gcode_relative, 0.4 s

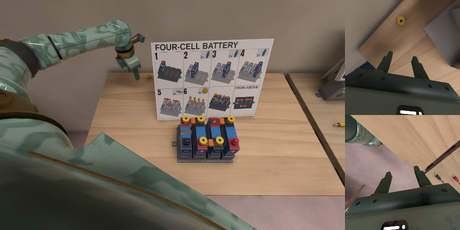R 402 -341 187, 1 -1 -100, 100 -7 1, 60. L 474 464 115, 12 7 -99, -36 -93 -11, 52. Base. Camera 109 36 607, 45 27 -85, 52 -86 0

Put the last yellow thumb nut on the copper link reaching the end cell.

T2 G91 G1 X65.3 Y3.6 Z-34.8 A-6.1 B-2.4 C38.3 S51.8
